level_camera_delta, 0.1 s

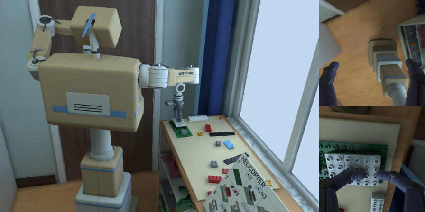R 142 949 1627, 2 100 0, -25 1 97, 17, tips 0 -19 129, 0 15 130. L -393 676 1631, 0 100 0, 99 0 -13, 126, tips 0 75 146, 0 -74 147. Base. Camera 1857, 1 46 89, 100 -3 0

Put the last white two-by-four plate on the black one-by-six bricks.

R500499500501500500506t500496500i500503500 L501500500500500500500 B500500500
